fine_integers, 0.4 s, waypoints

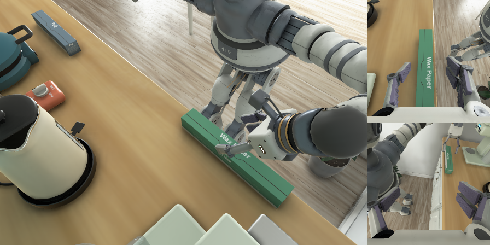R 284 -100 1133, -2 79 -61, 99 11 11, 120. L 415 306 997, 0 -65 -76, -100 0 0, 81. Camera 675 460 1449, -36 -47 -81, -74 68 -6
28377,-10015,113342,-15452,-18239,-8734,11996,41489,30612,99683,18114,-18104,6647,8150

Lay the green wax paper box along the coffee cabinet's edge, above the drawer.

28371,-10014,113343,-15457,-18241,-8736,12000,37635,30596,105509,18128,-18102,6640,8151
